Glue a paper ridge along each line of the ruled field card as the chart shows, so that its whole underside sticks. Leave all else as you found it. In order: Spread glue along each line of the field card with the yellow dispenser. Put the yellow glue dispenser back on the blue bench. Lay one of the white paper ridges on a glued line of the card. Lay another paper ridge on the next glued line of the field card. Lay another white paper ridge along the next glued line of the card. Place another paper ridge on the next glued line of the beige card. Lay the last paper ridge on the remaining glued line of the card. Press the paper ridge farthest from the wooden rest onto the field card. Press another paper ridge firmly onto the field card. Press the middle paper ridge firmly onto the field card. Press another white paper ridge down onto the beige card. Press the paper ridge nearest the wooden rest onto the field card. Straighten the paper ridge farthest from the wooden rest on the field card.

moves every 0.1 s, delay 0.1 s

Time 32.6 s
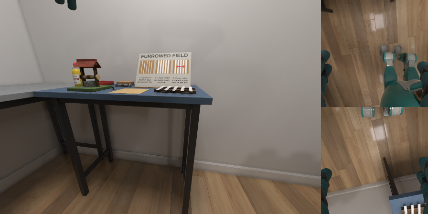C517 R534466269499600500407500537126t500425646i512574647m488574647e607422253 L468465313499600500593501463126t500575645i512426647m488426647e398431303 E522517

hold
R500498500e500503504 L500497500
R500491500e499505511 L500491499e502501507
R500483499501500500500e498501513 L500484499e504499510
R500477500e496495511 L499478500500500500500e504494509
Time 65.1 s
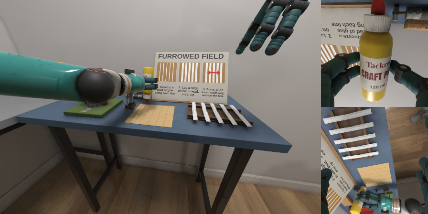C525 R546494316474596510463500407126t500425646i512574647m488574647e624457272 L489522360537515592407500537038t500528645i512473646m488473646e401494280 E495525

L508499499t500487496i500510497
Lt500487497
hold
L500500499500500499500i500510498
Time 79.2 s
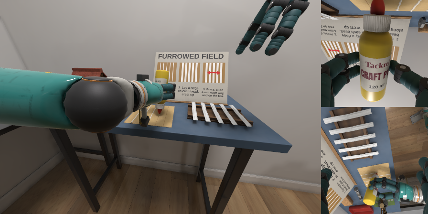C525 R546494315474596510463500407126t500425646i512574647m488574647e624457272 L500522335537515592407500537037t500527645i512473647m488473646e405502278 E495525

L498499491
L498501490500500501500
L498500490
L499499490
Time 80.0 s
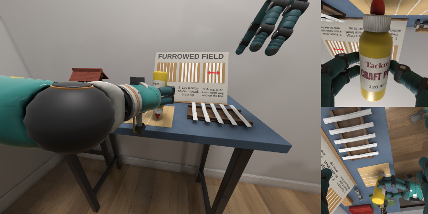C525 R546494315474596510463500407126t500425646i512574647m488574647e624457272 L498522327536515592407500537037t500527645i512473647m488473646e403504276 E495525

L498500490
L498500491
L499499491
L499500494
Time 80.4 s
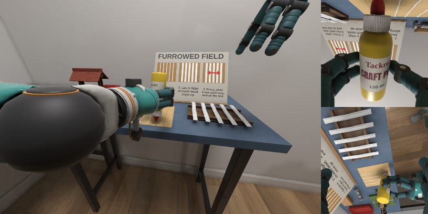C525 R546494315474596510463500407126t500425646i512574647m488574647e624457272 L498522323537515592407500537037t500527645i512473647m488473646e402505274 E495525

hold
L500500500
hold
Lt500477492m500518495
L500500499t500480494i500517495m500516496
L500500497t500482494i500516495m500515496e500498502
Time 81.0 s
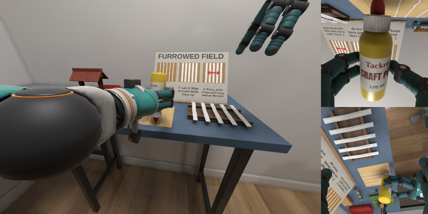C525 R546494315474596510463500407126t500425646i512574647m488574647e624457272 L497522322536515592407500537037t500527645i512473647m488473646e402505274 E495525

L500499497t500483495i500514496m500514497
L500498498t500484495m500513497
L505498498t500485496i500513497m500512497
L511499497
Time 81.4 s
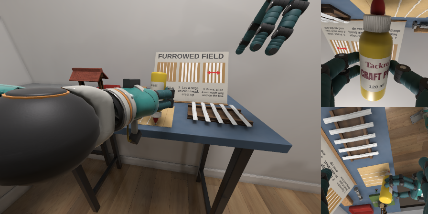C525 R546494315474596510463500407126t500425646i512574647m488574647e624457272 L499522321537515592407500537038t500528645i512473647m488473647e403505275 E495525

L515499497t500486496i500512497
L514498497
L509498498m500511497
hold
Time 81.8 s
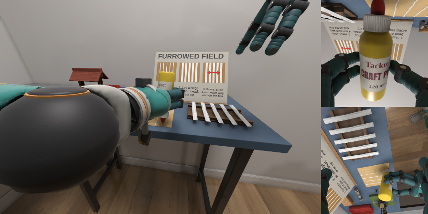C525 R546494316474596510463500407126t500425646i512574647m488574647e624457272 L504521320537515592407500537038t500528645i512473647m488473647e408507276 E495525

hold
hold
L500502500t500480493i500517495m500516495
L500503500t500476491i500520493m500520494
L500502501t500475491i500521493
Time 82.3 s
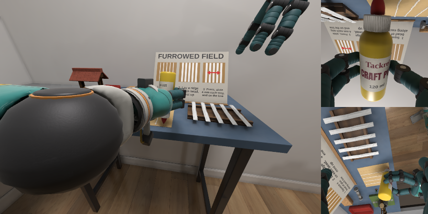C525 R546494316474596510463500407126t500425646i512574647m488574647e624457272 L504522320537515592407500537037t500527645i512473647m488473646e408508276 E495525

L500500503
L500500506
L501500508
L502499508
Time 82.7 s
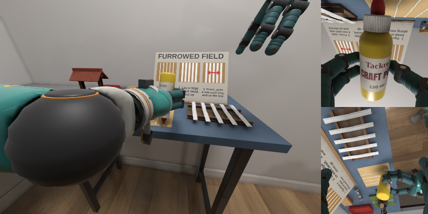C525 R546494316474596510463500407126t500425646i512574647m488574647e624457272 L504522323536515592407500537037t500527645i512473646m488473646e408507276 E495525

L502499508
L501499509e502495504
L501500509e502495504
L502500508e502496503
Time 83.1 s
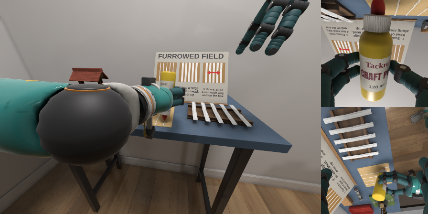C525 R546494316474596510463500407126t500425646i512574647m488574647e624457272 L505522327536515592407500537037t500527645i512473646m488473646e409506278 E495525

L502500508
L501499508
L501500509
L502499509
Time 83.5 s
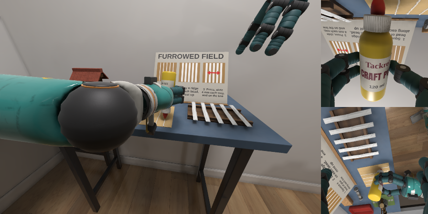C525 R546494316474596510463500407126t500425646i512574647m488574647e624457272 L505522330537515592407500537037t500527645i512473646m488473646e410505279 E495525

L502500508
L502500508
L502500508
L501500508
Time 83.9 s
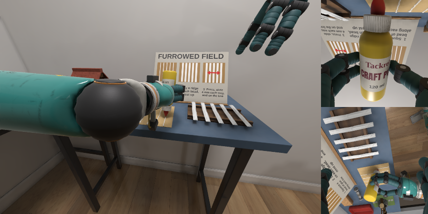C525 R546494315474596510463500407126t500425646i512574647m488574647e624457272 L506522334536515592407500537037t500527645i512473646m488473646e411504279 E495525

L501500508
L502499509
L502499509
L502499508
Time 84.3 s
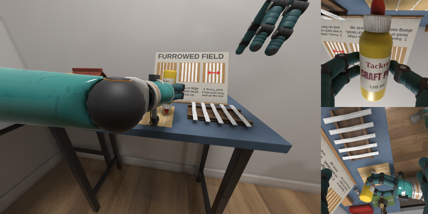C525 R546494316474596510463500407126t500425646i512574647m488574647e624457272 L507522338537515592407500537037t500527645i512473646m488473646e412503280 E495525

L501500508
L501500508
L501500508e503495504
L502500509
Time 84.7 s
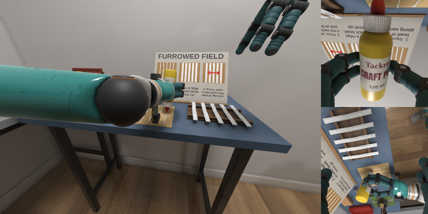C525 R546494315474596510463500407126t500425646i512574647m488574647e624457272 L508522341536515592407499537037t500527645i512473646m488473646e413502281 E495525

L502500509
L501499509
L501499508
L502500508
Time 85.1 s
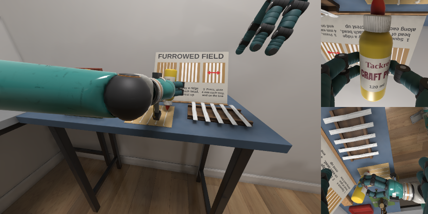C525 R546494315474596510463500407126t500425646i512574647m488574647e624457272 L508522345537515592407499537037t500527645i512473646m488473646e414501282 E495525

L501500508
L501500508
L502500508
L502500508
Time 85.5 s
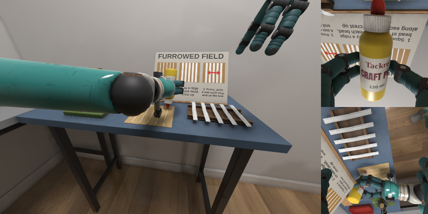C525 R546494316474596510463500407126t500425646i512574647m488574647e624457272 L509522349537515592407499537037t500527645i512473646m488473646e415501283 E495525

L501499509
L501499509
L502499508
L502500508
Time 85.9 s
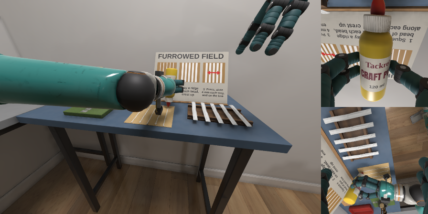C525 R546494316474596510463500407126t500425646i512574647m488574647e624457272 L510522352536515592407499537037t500527645i512473646m488473646e416500284 E495525

L501500508500500499500
L500500505
hold
hold
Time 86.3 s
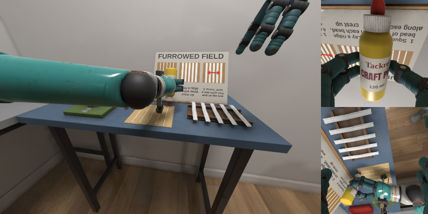C525 R546494315474596510463500407126t500425646i512574647m488574647e624457272 L510522354537515592407500537037t500527645i512473646m488473646e417500284 E495525

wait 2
L501499501t500478493i500518495m500517495
L501499502t500481494i500516496m500516496
L501499503t500482494i500515496m500514496
L500498502t500484495i500514496m500513496
L499494498i500513497m500513497e499493503
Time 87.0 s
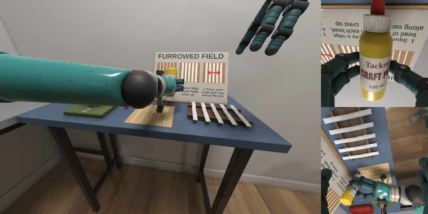C525 R546494316474596510463500407126t500425646i512574647m488574647e624457272 L510522355537515592407500537037t500528645i512473647m488473647e418500284 E495525

L499490495t500485496m500512497e497491503
L499492496i500512497e498495501
Lt500486496
hold
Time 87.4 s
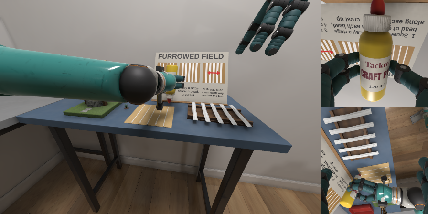C525 R546494315474596510463500407126t500425646i512574647m488574647e624457272 L510519354537515592407500537038t500528645i512473647m488473647e417498285 E495525

Lm500511497
L500499500t500486496
L500491500
L499482501501500501500
L493472506507501507500
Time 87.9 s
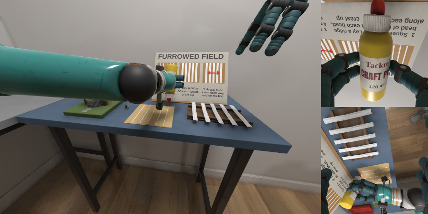C525 R546494315474596510463500407126t500425646i512574647m488574647e624457272 L510517354536514592407500537038t500528645i512473647m488473647e416496286 E495525

L484465511514503515500
L474459516521504522500e478465503
L468459518525503527500e474462500
L463460520527503530500e473464496
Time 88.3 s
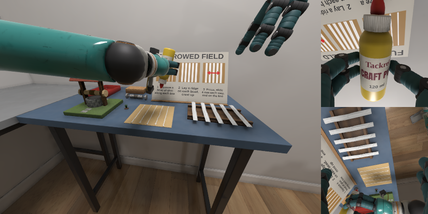C525 R546494315474596510463500407126t500425646i512574647m488574647e624457272 L502501359538501592412468537038t500528645i512473647m488473647e408483287 E495525

L460462520527502531500e471466491
L456466518526501532500e471469487
L453471516525500532500e471472484
L448478515524499533500e472477482
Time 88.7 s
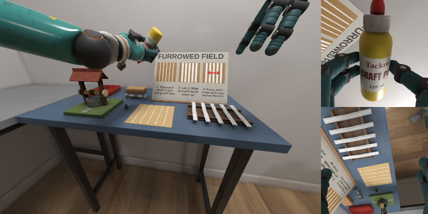C525 R546494315474596510463500407126t500425646i512574647m488574647e624457272 L484486367544484588440422516038t500528645i512473647m488473647e395469282 E495525

L444482514523498533500e473480480
L443489512522497533500e475484478
L441494510521496534500e478487479
L440501508519496534500e481490481
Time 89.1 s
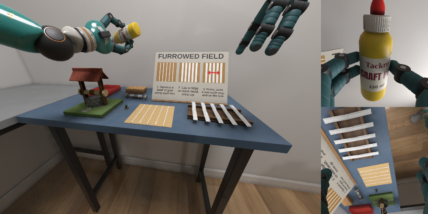C525 R546493315474596510463500407126t500425646i512574647m488574647e624457272 L461479373551478583485403483038t500528645i512473647m488473647e384461273 E495525

L441507506518496533500e484492482
L443512503517496533500e488494486
L445519501517496533500e491498489
L448527498516498533500e494503493
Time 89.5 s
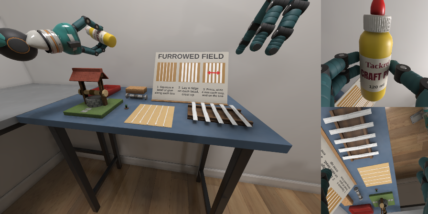C525 R546494315474596510463500407126t500425646i512574647m488574647e624457272 L435483375557482581533415458038t500528645i512473647m488473647e378459266 E495525

L452533495516499533500e496507496
L458539491515501532500
L465545489514503532500
L472547486514506532500
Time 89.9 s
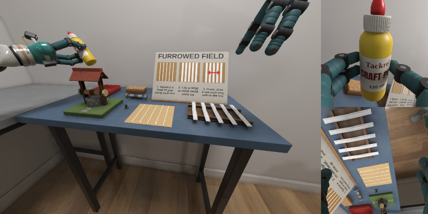C525 R546494316474596510463500407126t500425646i512574647m488574647e624457272 L416499373563493577565452442038t500528645i512473647m488473647e377463266 E495525

L480551483513508531500
L488549484511508526500
L493544487509507519500
L498537492505504511500
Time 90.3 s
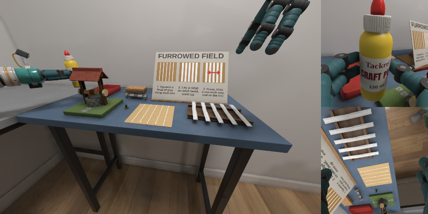C525 R546493316474596510463500407126t500425646i512574647m488574647e624457272 L408523365573508568569497427038t500528645i512473647m488473647e380473268 E495525

L500529497
L500520500
L500513500
hold
